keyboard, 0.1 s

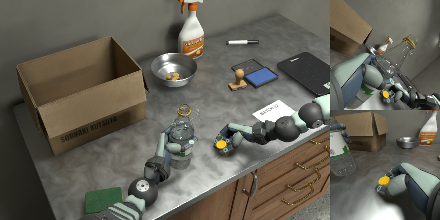R 147 788 664, -69 64 -34, -44 0 90, 9, tips 13 23 104, 13 51 105, 5 38 53, -8 36 47. L 55 668 614, 91 -8 41, 42 2 -91, 35, tips 13 -17 103, 17 -68 104, 3 -62 104, -11 -65 101. Camera 806, -1 69 72, 100 2 0

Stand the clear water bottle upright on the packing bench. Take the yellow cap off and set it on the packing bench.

R> a1 w1 x9 L> a1 f1 x15
